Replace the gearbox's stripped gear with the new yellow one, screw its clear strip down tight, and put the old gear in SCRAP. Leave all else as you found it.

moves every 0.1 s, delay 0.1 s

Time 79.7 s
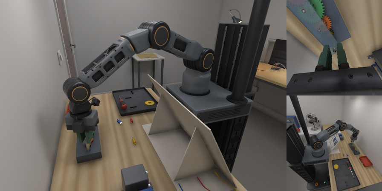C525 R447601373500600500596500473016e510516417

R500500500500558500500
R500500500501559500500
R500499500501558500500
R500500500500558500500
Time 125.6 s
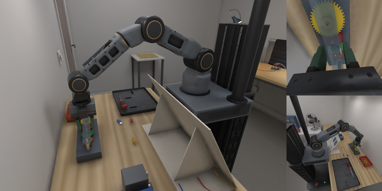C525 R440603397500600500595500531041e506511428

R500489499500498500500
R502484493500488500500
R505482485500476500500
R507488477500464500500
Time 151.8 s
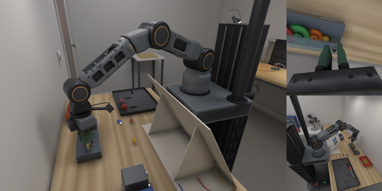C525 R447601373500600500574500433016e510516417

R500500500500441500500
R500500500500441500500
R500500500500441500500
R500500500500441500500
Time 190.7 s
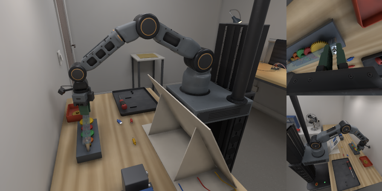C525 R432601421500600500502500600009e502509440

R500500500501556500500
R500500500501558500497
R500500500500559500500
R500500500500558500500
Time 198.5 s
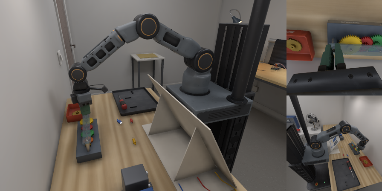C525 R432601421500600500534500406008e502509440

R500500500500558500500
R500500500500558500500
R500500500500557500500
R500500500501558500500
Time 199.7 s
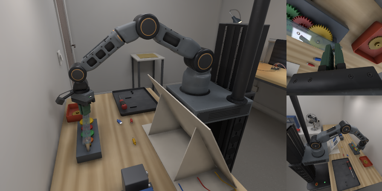C525 R432601421500600500426500567008e502509440

R500500500500534500500
R500500500500512500500
hold
hold
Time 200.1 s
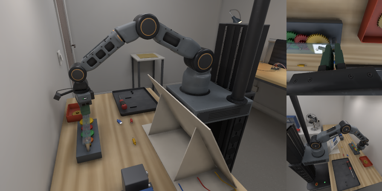C525 R432601421500600500449500586008e502509440

R500500500500499500508
R500500500500495500500
R500500500500474500500
R500501500500452500500
R500500500500444500500
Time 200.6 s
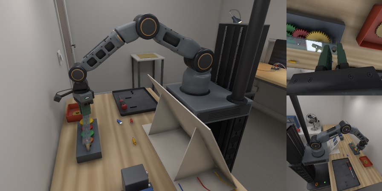C525 R432601421500600500428500569016e502509440

R500500500499442500500
R500500500499442500500
R500500501500441500500
R500500500500441500500
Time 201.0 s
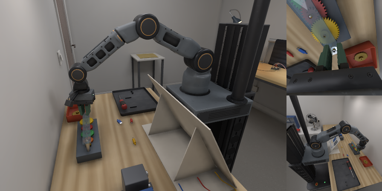C525 R432601421500600500401500488016e502510440

R500500500500441500500
R500500500499442500500
R500500500499441500500
R500500500500442500500
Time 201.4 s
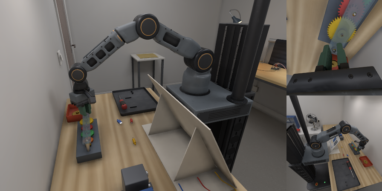C525 R432601421500600500448500415016e502509440

R500499500500442500500
R500499500500441500500
R500500501500442500500
R500500500500441500500
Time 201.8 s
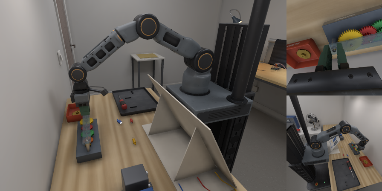C525 R432601421500600500534500406016e502509440

R500500500500442500500
R500500500500441500500
R500500500499441500500
R500500500499441499500
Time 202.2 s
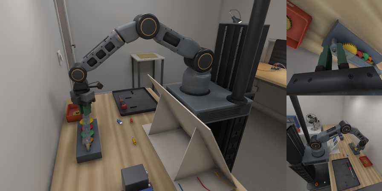C525 R432601421500600500594500467016e502509440

R500500500500446500500
R500500500500466500500
R500500500500488500500
hold
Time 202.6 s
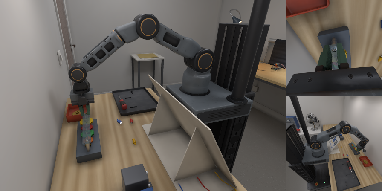C525 R432601421500600500595500530016e502510440

hold
R501500500500501500484
R500500500500505500500
R500500500500524500500
R500500500500545500500
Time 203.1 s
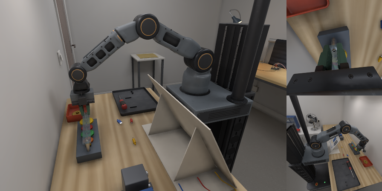C525 R432601421500600500598500522010e502510440

R500500500501553500500
R500500500501554500500
R500500500500555500500
R500500500500556500500
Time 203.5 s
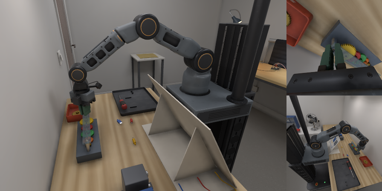C525 R432601421500600500589500455008e502510440

R500500500500555500500
R500500500500555500500
R500500500500556500500
R500500500500555500500
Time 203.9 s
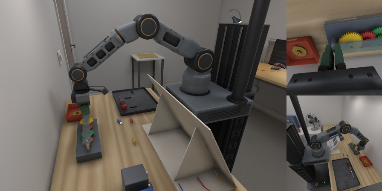C525 R432601421500600500525500403008e502509440

R500500500500555500500
R500500500500555500500
R500500500501555500500
R500500500501555500500
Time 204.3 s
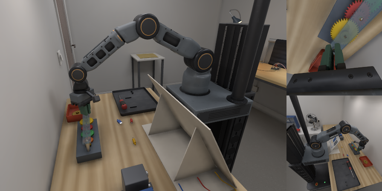C525 R432601421500600500436500423008e502509440

R500500500500555500500
R500500500500555500500
R500500500500556500500
R500500500500551500500
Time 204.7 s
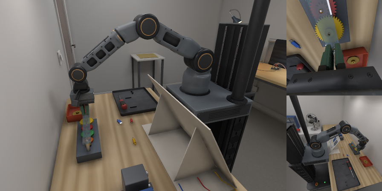C525 R432601421500600500401500486008e502509440

R500500500500531500500
R500500500500511500500
hold
hold
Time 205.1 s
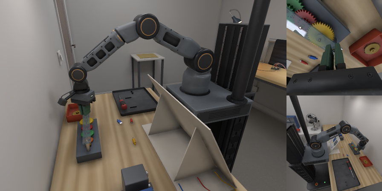C525 R432601421500600500406500534008e502509440

R500500500500499500540
R500500500500499500540
R500500500500500500540
R500500500500500500540
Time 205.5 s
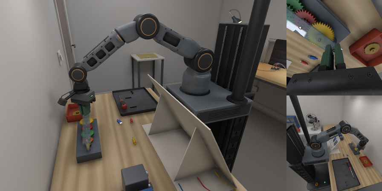C525 R432601421500600500406500534008e502509440

R500500500500500500539
hold
hold
hold
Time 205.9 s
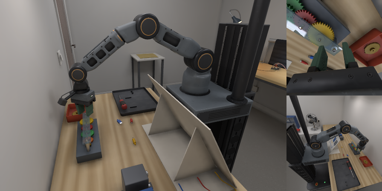C525 R432601421500600500406500534042e502509440

hold
hold
R500499500
R500494501
R502488503500499500500
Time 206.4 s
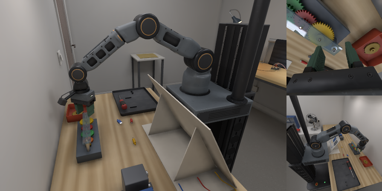C525 R432600421500600500406500534050e503509440

R509485512500496500500
R518486524500491499500
R528491538500486499500
R535497547500483500500
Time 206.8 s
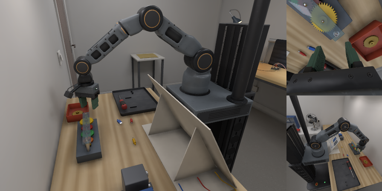C525 R438595428500600500403500525050e506502443

R538499551500482500500
R539499552500482500500
R539500552500481500500
R538501551500481499500
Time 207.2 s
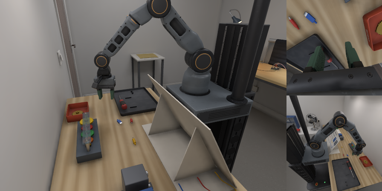C525 R454595450499600499400499498050e516490453

R535507547501483499500
R530515540501485500500
R521524528500490500500
R513530516500494499500
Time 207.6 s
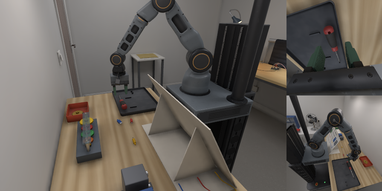C525 R468599469499600500404499474050e522484463

R505527507
R501518502
R500508501
R500502500
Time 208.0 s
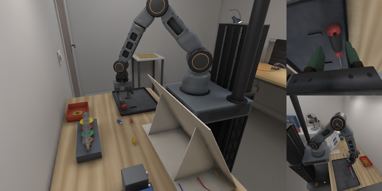C525 R471609472500600500405500470050e516489466

hold
hold
R500504498500500501489
R500508495500499501500
R500511494
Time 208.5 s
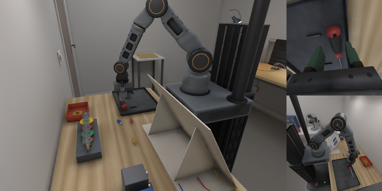C525 R471611472500600500405500470050e516490466

R499513495500499500500
R500513498
R500512499
R500511500
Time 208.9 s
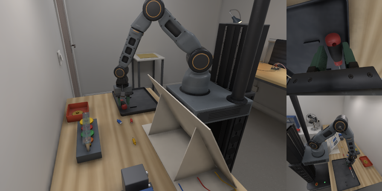C525 R470616470500600500405500469039e512493465

R500510500
R500509500
R500508500
hold
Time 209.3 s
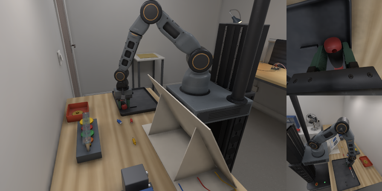C525 R470621470500600500405500469039e510496465

hold
R500500500
hold
R500500500500500500461
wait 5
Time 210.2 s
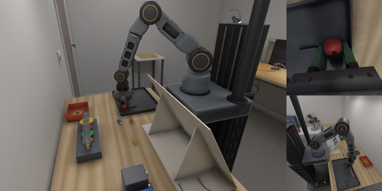C525 R470621470500600500405500469039e509497465

hold
hold
R500499500
R500493500
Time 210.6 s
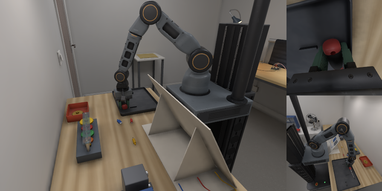C525 R470621470500600500405500469033e509497465

R500485500
R500473498
R500463493
R499460479497500499500
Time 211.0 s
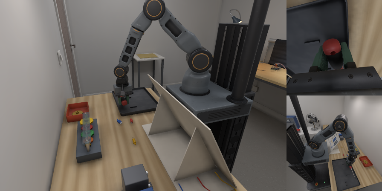C525 R470612469499600500405499469033e513492465

R499463463495500498500
R498471448493500497500
R498480438491500497500
R498484434490500497500
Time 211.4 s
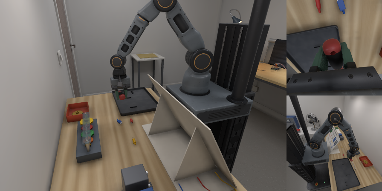C525 R470597448503599490405500469033e523484456

R498484432490500497500
R498484432490500497500
R499484432490500496500
R499485432490500496500
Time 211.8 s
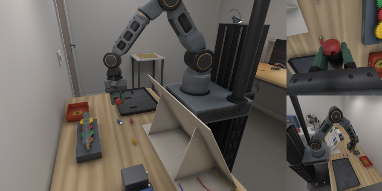C525 R470591422507597478405500469033e524483448

R498484432490500497500
R498484433490500497500
R498484432490501497500
R498484432490501497500
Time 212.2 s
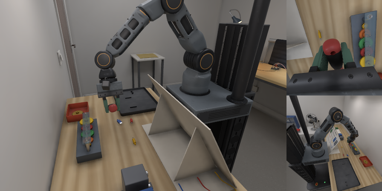C525 R469583392512593464405500469033e524486439

R498484433490500497500
R498484433490500497500
R498484433490501497500
R498484433490501497500
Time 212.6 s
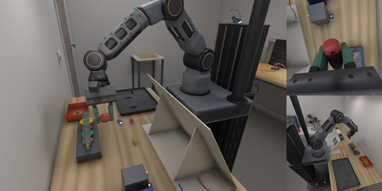C525 R468576363516586452405500469033e522492429

R498486436489500497500
R495499453487500497500
R492514474484501496500
R491523498485501495500
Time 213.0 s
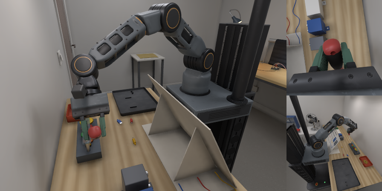C525 R467573339521575437405500469033e519501419

R492527514488501496500
R495524514
R497518508498500499500
R499509503
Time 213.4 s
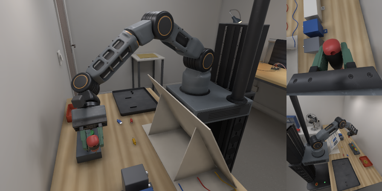C525 R464584343524564427405500469033e512509420

hold
hold
hold
R498498505505500502500
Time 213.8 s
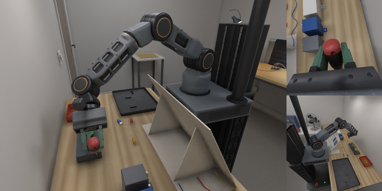C525 R464584343524564427405500469033e512509420

R496496510511500504500
R495495515515500505500
R495494516517500506500
R495494516518500506500
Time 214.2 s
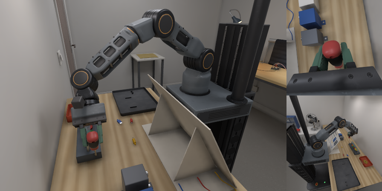C525 R463583348520576438405500469032e514506421

R495494516518500506500
R494495518519500506500
R494495518520500506500
R494496517520499506500
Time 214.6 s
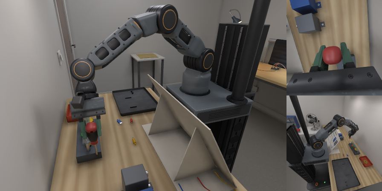C525 R461581354513590459405500469031e516503420

R495496517520499506500
R495497517520500507500
R495497517519500507500
R495497515518500506500
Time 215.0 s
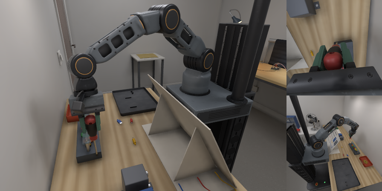C525 R458579362504599486405500469032e518502418

R496497512515500505500
R498499508510500503500
hold
hold
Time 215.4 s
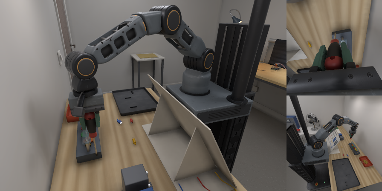C525 R457578364500600498405500470032e519503417

hold
R500494501
R500486501
R500474501
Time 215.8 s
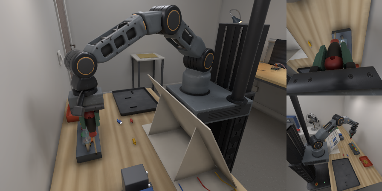C525 R457577364500600499405500470032e519503417

R500464501502499500500
R500459500500496500500
R499459500499490499500
R497472503500473498500
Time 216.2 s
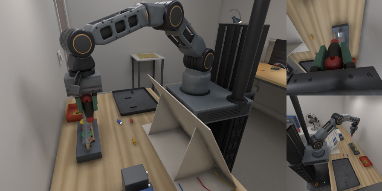C525 R457561365500600500406500465032e521500418

R495489505500457497500
R493498506500451496500
R493499507500449496500
R493500507500449496500
